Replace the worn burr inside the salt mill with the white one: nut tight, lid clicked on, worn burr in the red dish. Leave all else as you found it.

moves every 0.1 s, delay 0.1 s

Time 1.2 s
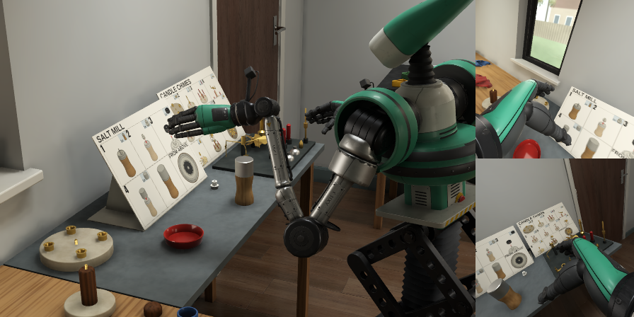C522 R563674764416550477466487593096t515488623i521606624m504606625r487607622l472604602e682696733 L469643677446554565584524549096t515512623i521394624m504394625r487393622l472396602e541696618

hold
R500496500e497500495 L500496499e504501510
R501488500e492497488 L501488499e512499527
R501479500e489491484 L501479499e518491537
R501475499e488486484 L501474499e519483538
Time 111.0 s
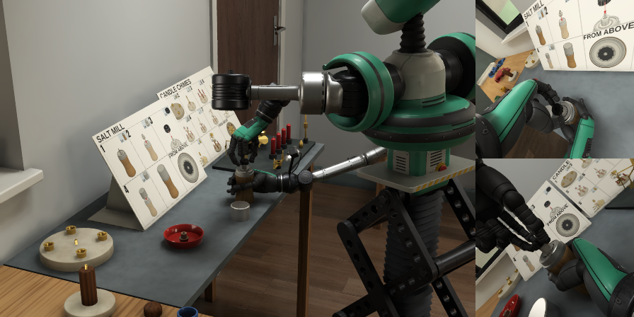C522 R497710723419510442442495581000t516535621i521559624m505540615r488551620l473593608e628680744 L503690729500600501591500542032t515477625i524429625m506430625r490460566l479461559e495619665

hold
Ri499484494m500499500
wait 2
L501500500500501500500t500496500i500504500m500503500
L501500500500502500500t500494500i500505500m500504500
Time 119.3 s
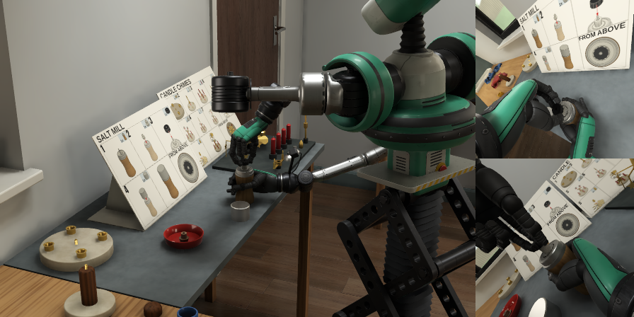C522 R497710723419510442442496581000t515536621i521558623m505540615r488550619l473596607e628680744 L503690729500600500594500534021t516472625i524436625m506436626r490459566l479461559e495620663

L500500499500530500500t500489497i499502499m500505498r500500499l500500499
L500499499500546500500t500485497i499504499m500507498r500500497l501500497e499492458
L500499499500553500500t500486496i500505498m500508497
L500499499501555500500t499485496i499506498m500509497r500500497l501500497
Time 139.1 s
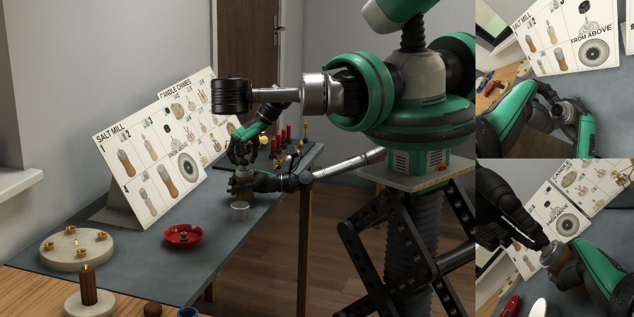C522 R497710723419510442442495581000t515536621i521557623m505540615r488550619l472596607e627680744 L503691729500600501595499531033t515477624i523430625m507430625r490459566l479461560e495621661

hold
hold
L501499500499500500500
hold
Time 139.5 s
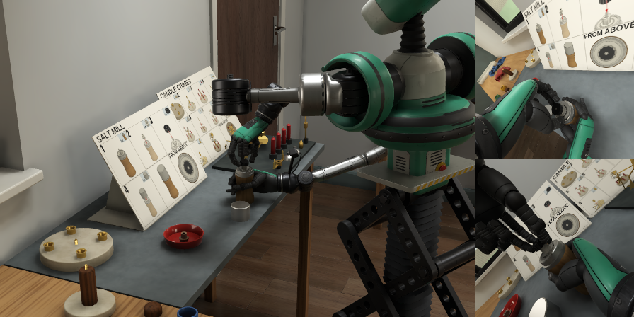C522 R497710723419510442442495581000t515536621i521557623m505540615r488550619l472596607e627680744 L503691729500600501590499543033t515477624i523430625m507430625r490459566l479461560e496622664

hold
L500500500
hold
Lt500496500i500502500m500503500
L500500499500501500500t500495500i500503500m500504500
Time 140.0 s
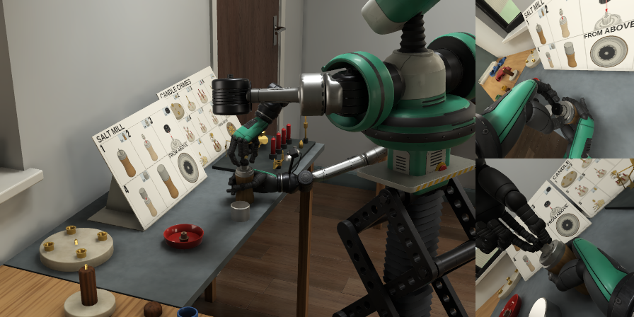C522 R497710723419510442442495581000t515536621i521557623m505540615r488550619l472596606e627680744 L503691729500600500590500543032t515477624i523430625m507430625r490459566l479461560e496622665

L500500499500502500500m500504500
L500499500500503500500t499496500i500503500m500504500
L500499500500504500500t499496500i500503500m500504500e499495498
L500499500500505500500t500501500i500503500m500504500
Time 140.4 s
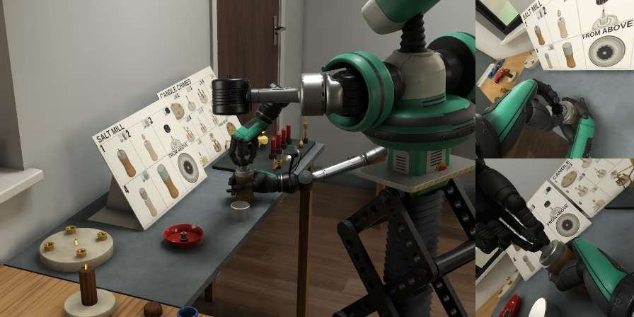C522 R497710723419510442442495581000t515536621i521557623m505540615r488550619l472596606e627680744 L503691729500600500592500540023t515472624i523434625m507435625r490459566l479461560e496622664

L500500500500506500500i500503500m500499500
L500499500500510500500i500504501
L501500499500518500500
L501500499501533500500t500492498i500502499m499504499
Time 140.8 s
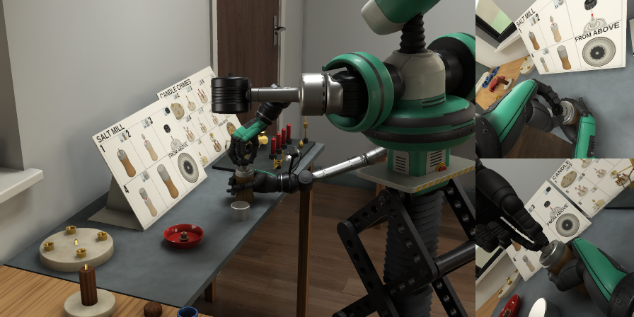C522 R497710723419510442442495581000t515536621i521557623m505540615r488550619l472597606e628681744 L503691729500600500596500528024t515474625i524436626m507434625r490459566l479461560e495620662

L500500499501546500500t501481495i499507497m499509497r500500497l500500498
L500499499500552500500t502472490i498512495m499513495l501500497e503494448
L501499499500553500500t502471489i498513495m500514494r500500497
L501499500501554500500i498514495m500515494r500500497l501499497
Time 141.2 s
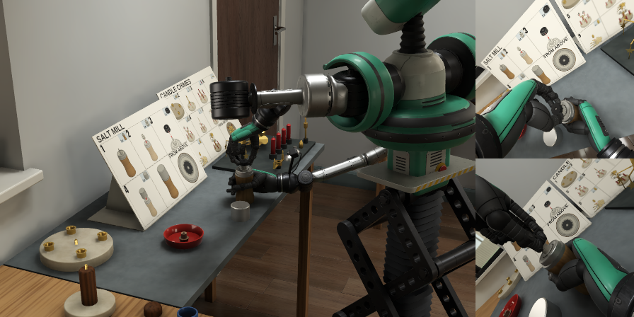C522 R497709723419510442442495581000t515536621i521557623m505540615r488550619l472597606e628680744 L503691729501600499593499462017t516469624i524438625m506436625r490459563l479461557e495619646

L501499500501552500500r500500497
L500499500501548500500r500500497l500500498
L500500500500545499500t501471488i498513495r500500497l500500498
L500500500500542499500
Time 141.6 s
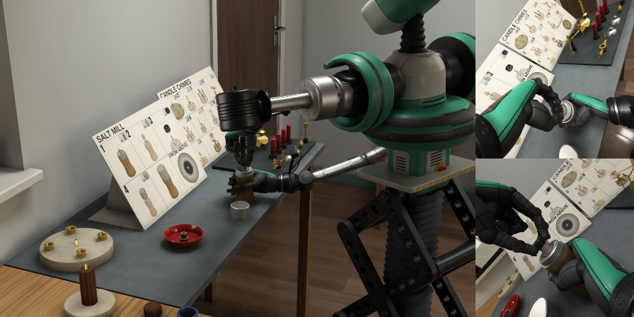C522 R497710723419510442442495581000t515536621i521557623m505540615r488550619l472597606e628680744 L503691729500600499550499413017t517470624i524439625m506437625r490460560l479460555e500619627

Ri499488497r500497498 L500499500501539499500t500471488r500499498l500499498
L500499500501537499500
Rt500528488i500485495m500496496l500497501 L500499500500537499500
L500500500500539499500i497511496r499499499l500499499e493496516
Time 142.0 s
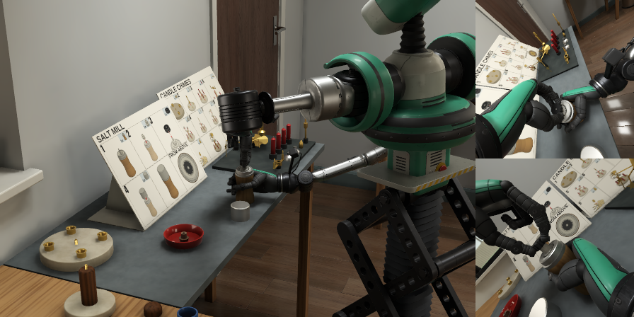C522 R497710723419510442442495581000t515536621i520559624m505539615r488549618l472597606e628680744 L503691729499600499487499401017t517470624i524439624m506437624r491459557l479459552e501619625

Ri499485495m500496497l500497501 L500500500500539499500
Ri498488496l500498501 L500499501500535499500
Ri499487496l500498501 L501499501500528499500t497471488i498512496r500499499
Ri500484494r500499500 L501499500500516499500
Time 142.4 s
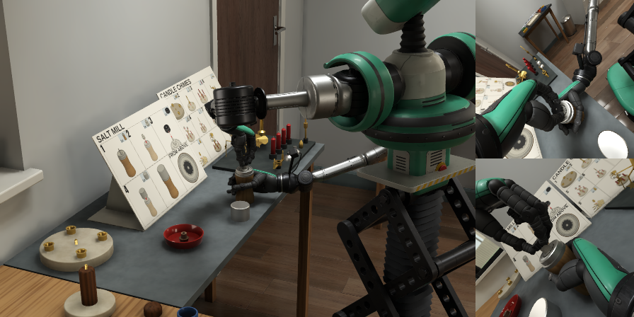C522 R497710723419510442442496581000t515536621i520558623m505539615r488549618l472592608e627680744 L503691729500600500439500421016t519470624i523438625m506438624r490458557l478458551e498618632

Ri500485495l501500500 L501499500500506500500
Ri499487496
Ri499490498m500497498l501501500 Lt495471488m499512495
Rt501529488i499488497
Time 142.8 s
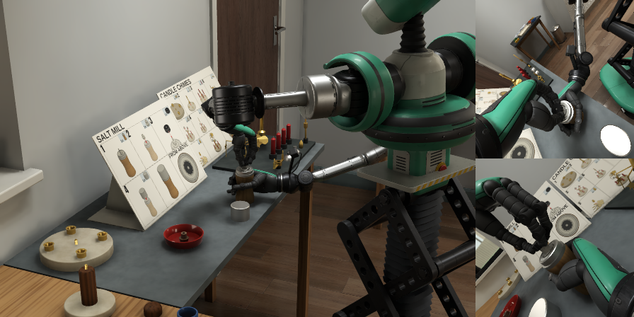C522 R497710723419510443442496581000t515536621i522558623m505539615r488550619l472593608e628680744 L503691729500600500432500427016t520470624i523438625m506438624r490457556l478458551e497618635

hold
Lt494471488
hold
L500499500500505500500
Rr500499500l501501499 L500500500500522500500t493471488e495497520
L500500500500538500500
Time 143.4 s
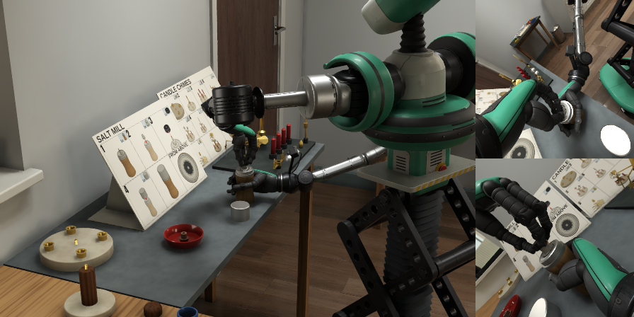C522 R497710723419510442442496581000t516536621i522559624m505539615r488550619l472593608e628680744 L503691729500600500430500428016t519469624i523438625m505438624r490457556l478458551e497618636

L500499501500539500500
L500499501500530500500t492472488
L501499500499517500500
Ri498485495m500498499l500502499 L501499500t490472488
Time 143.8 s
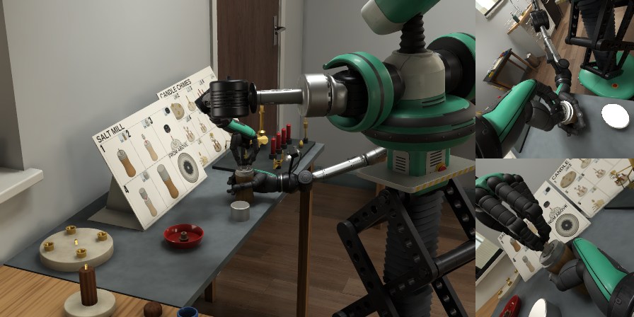C522 R497710724419510443442496581000t516535621i522559624m505539615r488550619l473593608e628681744 L503691729500600501405500469016t519469624i523438625m505438624r490457556l478458551e495618648

L500499500500502500500
hold
hold
L501500501500502500500t489472488m501513494
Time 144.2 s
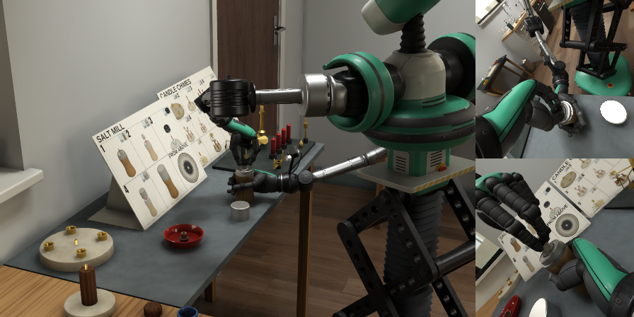C522 R497709724419510443442496581000t516536621i520559624m505539615r488550619l472593608e628681744 L503691729500600500403500474016t519469624i523438625m504438624r490457556l478458551e495618649

L501499500500509500500
L500499500500516500500
Rl501503499 L500500501500523500500t488472487i499512496e500497522
L501500501500525500500
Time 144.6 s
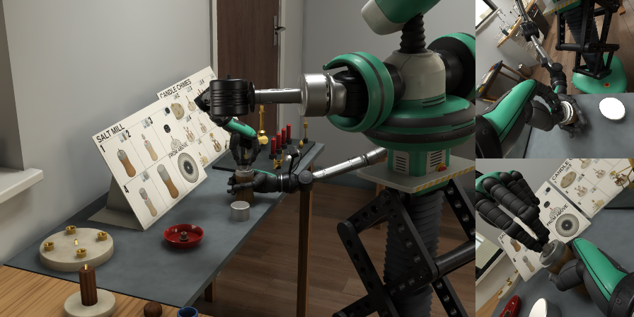C522 R497709724419510443442496581000t516536621i520559624m505539615r488550619l472593608e628681744 L503691729500600500401500485016t519469624i523438625m505438624r490457556l478458551e495619652

Rr500499500l501504498 L501499501500518500500
Rt499529488i500485495m500496497r501498499l500497501 Li498509497m501515493
hold
hold
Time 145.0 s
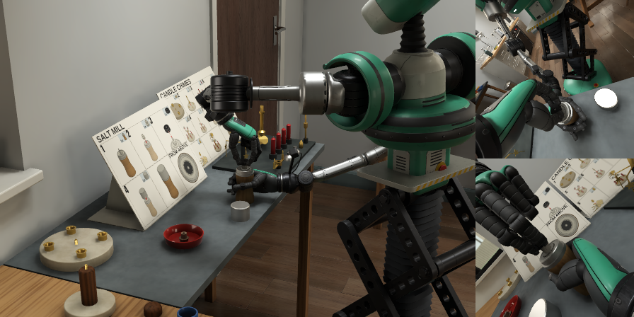C522 R497710724419509443442496582000t516536621i520559623m505539615r488550619l472594607e628680744 L503691729501600500400500509014t519468623i524440625m505436625r490457556l478458551e495618658

Ri500487496l499499500
Lt488474488m500515494
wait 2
Rr500499500l500502499 L500499500500515501500i499508497m500517492
L500499500500526501500
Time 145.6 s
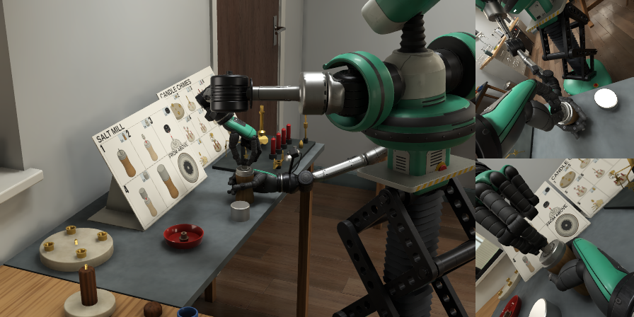C522 R497710724419509443442496582000t516535621i521558623m505539615r488549619l472590609e628680744 L503691729501600500400500508015t518468623i524440625m506436625r490457556l478458551e495618659

L501500501500520500500m500515493
L501500501
hold
Rm500497498l500503499 Lt491477489i499502499m498519491
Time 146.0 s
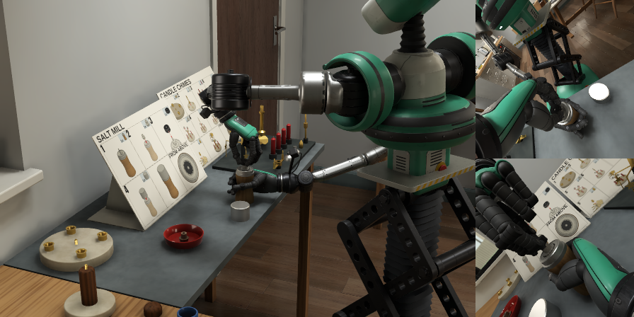C522 R497710724418509443442496582000t516535621i521558623m505539615r488550620l473590609e628680744 L503691729500600500405500532012t515466623i524443623m507434625r490457556l478458551e495619664

Lt493478490i500499501m498520491
hold
hold
Rl500497501 L501499502500514500500
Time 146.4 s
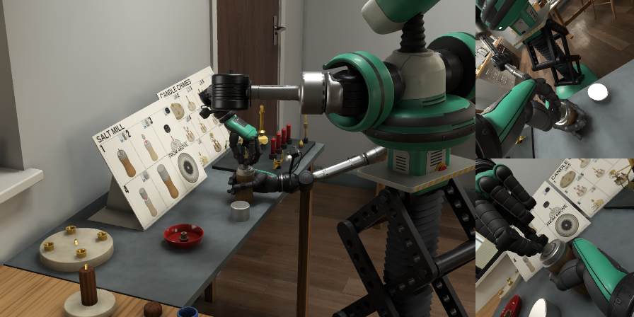C522 R497709724419509442442496581000t516536621i521558623m505539615r488551620l472593608e628680745 L503691728500600500405500532011t513464622i523444623m508433625r490457556l478458551e495619664

L501499502500526500500e503497521
Rl500496501 L502499503500530500500t494480492i498507497m497519492
L502499503500528500500
Rr500496498l500497501 L502498503501518500500t497483493i499507497m497520491
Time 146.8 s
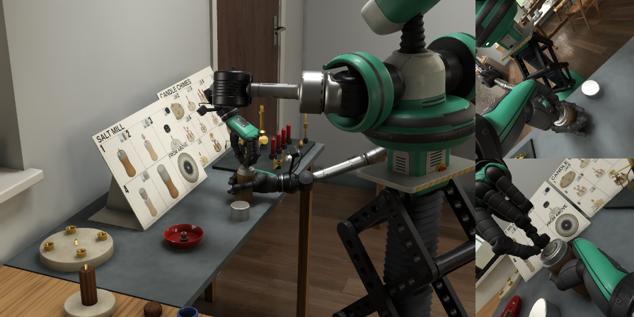C522 R497709724419509442442496581000t515536621i521558623m505539615r488552620l472589609e628681745 L503691728500600500419500558005t512460621i523446623m508436625r490457556l478458551e496618670

Lt506479491m498518494
hold
Rt500528488l499501500 Lt504479490i499503499m498518493
Lt502481491i499507498m499517492
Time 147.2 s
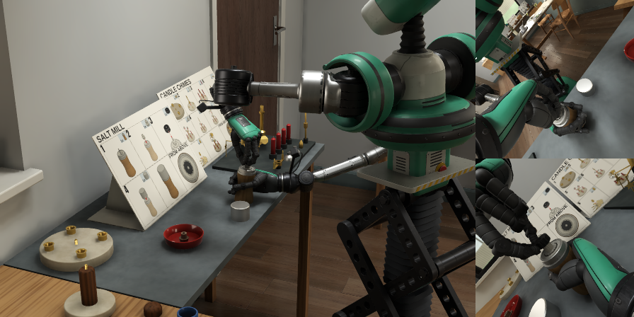C522 R497709724419509442442496581000t515536621i521558623m505539615r488551620l472587610e628680745 L503691728500600500429500570000t516456621i522448622m507438625r490457556l478458551e497618672

Lt502481491
Rm500497498r500497499l501500500 Lm498517492
Lt502480490i498509496m497518492
Li498508497
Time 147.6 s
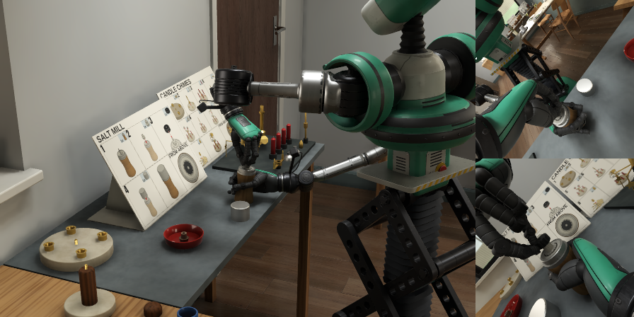C522 R497709724419509442441497581000t516536621i521558623m505539615r488551620l471589609e628680746 L503691729500600500429500570000t517456621i523448623m508439625r490457556l478458551e497618672

L502499502500499500500t501490495i499502499m499511495r500501502l500501501
L501499503500497500500t499510502i501492501m501497499r500501503l501503503
L501499503501494500500t498524504i502485501m501488500r500502508l501502507
Rl502500500 L500499503501489501500t497526505i501487501m501487501r500501505e499498496
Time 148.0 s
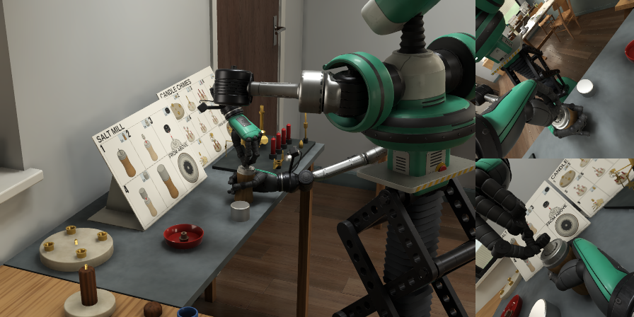C522 R497709724419509441441497581000t516536621i521559623m505539615r488551620l471589609e628680746 L503691728500600499428501569000t518452619i524443624m506441624r490458558l478460553e497618672

L501500501500476501500t496524504i499491501m500490501l500500504
Ri499485495 L500500500500463500500t498511501r500500502
L500500499500456500500t500501500i499499500m499500500l500500501e496500467
L500499499500455500500t500497500m500502500r500500502
